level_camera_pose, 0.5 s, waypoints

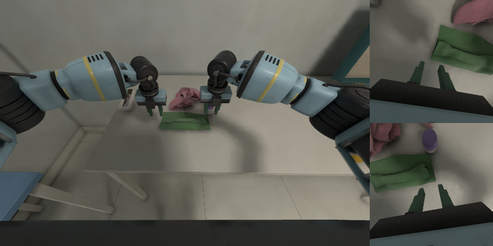R 115 376 397, 1 100 9, 100 -1 -1, 35. L -130 393 403, 0 100 10, 100 0 0, 35. Base. Head 0 49. Camera 501, 0 75 66, 100 0 0
R529594349501600509600499499035 L467598351500600510600500500035 B500500500 E500500

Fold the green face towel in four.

R530593348500600507599501486035 L466597350501600508599498512035
